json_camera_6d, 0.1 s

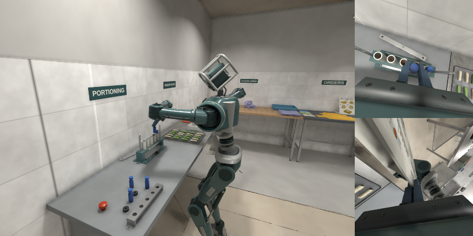R 381 49 1617, 12 84 -53, 80 -39 -45, 2. L -188 55 1361, -55 75 38, 33 -23 92, 21. Base. Camera 638, 1 -97 -25
{"right": {"position": [0.381, 0.049, 1.617], "rotation": [0.586, 0.369, 0.722, 0.802, -0.394, -0.449], "gripper": 0.002}, "left": {"position": [-0.188, 0.055, 1.361], "rotation": [-0.771, -0.625, 0.120, 0.329, -0.230, 0.916], "gripper": 0.021}, "base": [0.000, 0.000, 0.000]}

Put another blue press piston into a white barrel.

{"right": {"position": [0.381, 0.048, 1.617], "rotation": [0.587, 0.368, 0.721, 0.800, -0.396, -0.450], "gripper": 0.000}, "left": {"position": [-0.196, 0.058, 1.383], "rotation": [-0.751, -0.639, 0.167, 0.391, -0.227, 0.892], "gripper": 0.017}, "base": [0.000, 0.000, 0.000]}
